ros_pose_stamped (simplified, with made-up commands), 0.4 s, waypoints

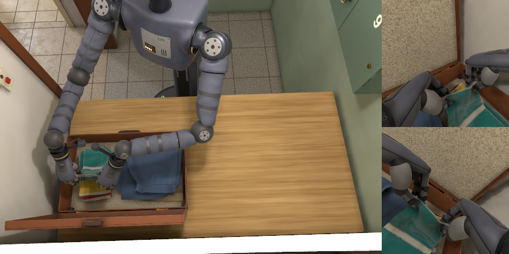R 680 -129 151, -2 9 -100, 88 48 2, 2, tips 17 36 125, 22 53 126, 6 53 125, -13 48 122, -27 49 109. L 648 -44 160, 11 -51 -85, -98 -21 0, 2, tips 15 -34 124, 22 -51 126, 3 -52 127, -13 -47 122, -28 -82 110. Base. Camera 693 432 1402, -31 -16 -94, -42 91 -2
right_pose: {position: {x: 0.6801, y: -0.1288, z: 0.1508}, orientation: {x: -0.509, y: -0.860, z: -0.034, w: 0.034}}
right_gripper: {position: 0.0022}
right_thumb: {thumb_x: 0.0173, thumb_y: 0.0359, thumb_z: 0.1248}
right_index: {index_x: 0.0215, index_y: 0.0526, index_z: 0.1263}
right_middle: {middle_x: 0.0059, middle_y: 0.0535, middle_z: 0.1252}
right_ring: {ring_x: -0.0127, ring_y: 0.0485, ring_z: 0.1221}
right_little: {little_x: -0.0271, little_y: 0.0494, little_z: 0.1094}
left_pose: {position: {x: 0.6480, y: -0.0439, z: 0.1597}, orientation: {x: 0.749, y: -0.604, z: 0.212, w: 0.171}}
left_gripper: {position: 0.0023}
left_thumb: {thumb_x: 0.0147, thumb_y: -0.0342, thumb_z: 0.1242}
left_index: {index_x: 0.0215, index_y: -0.0513, index_z: 0.1260}
left_middle: {middle_x: 0.0032, middle_y: -0.0517, middle_z: 0.1267}
left_ring: {ring_x: -0.0125, ring_y: -0.0473, ring_z: 0.1217}
left_little: {little_x: -0.0276, little_y: -0.0824, little_z: 0.1098}
base: {forward: 0.0000, left: 0.0000, turn_left: 0.000}

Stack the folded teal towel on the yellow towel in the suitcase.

right_pose: {position: {x: 0.6915, y: -0.1241, z: 0.1296}, orientation: {x: -0.510, y: -0.860, z: -0.020, w: 0.034}}
right_gripper: {position: 0.0000}
right_thumb: {thumb_x: 0.0216, thumb_y: 0.0808, thumb_z: 0.0975}
right_index: {index_x: 0.0178, index_y: 0.0237, index_z: 0.1111}
right_middle: {middle_x: 0.0054, middle_y: 0.0409, middle_z: 0.1185}
right_ring: {ring_x: -0.0124, ring_y: 0.0470, ring_z: 0.1214}
right_little: {little_x: -0.0271, little_y: 0.0500, little_z: 0.1093}
left_pose: {position: {x: 0.6609, y: -0.0366, z: 0.1347}, orientation: {x: 0.752, y: -0.596, z: 0.214, w: 0.181}}
left_gripper: {position: 0.0000}
left_thumb: {thumb_x: 0.0216, thumb_y: -0.0782, thumb_z: 0.0985}
left_index: {index_x: 0.0177, index_y: -0.0228, index_z: 0.1108}
left_middle: {middle_x: 0.0048, middle_y: -0.0372, middle_z: 0.1179}
left_ring: {ring_x: -0.0123, ring_y: -0.0469, ring_z: 0.1211}
left_little: {little_x: -0.0276, little_y: -0.0830, little_z: 0.1097}
